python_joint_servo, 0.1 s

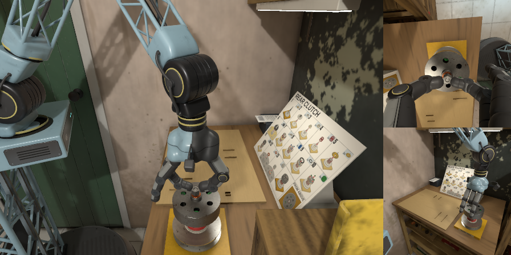R joints 16 32 -36 112 27 44 141, 486 -427 176, 1 0 -100, -87 49 -1, 13, tips 0 -19 158, 30 95 176, 0 17 161, -30 96 176. Torso joints 531. Camera 329 -831 570, 31 83 -46, 93 -37 -4
arm.servo_j([0.286, 0.560, -0.635, 1.955, 0.477, 0.769, 2.462])
arm.gripper.move(0.013)
arm.move_thumb(0.000, -0.019, 0.158)
arm.move_index(0.030, 0.095, 0.176)
arm.move_middle(0.000, 0.017, 0.161)
arm.move_ring(-0.030, 0.096, 0.176)
torso.move(0.531)

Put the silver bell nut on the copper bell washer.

arm.servo_j([0.288, 0.561, -0.633, 1.955, 0.477, 0.768, 2.457])
arm.gripper.move(0.021)
arm.move_thumb(0.000, -0.024, 0.158)
arm.move_index(0.030, 0.094, 0.176)
arm.move_middle(0.000, 0.022, 0.161)
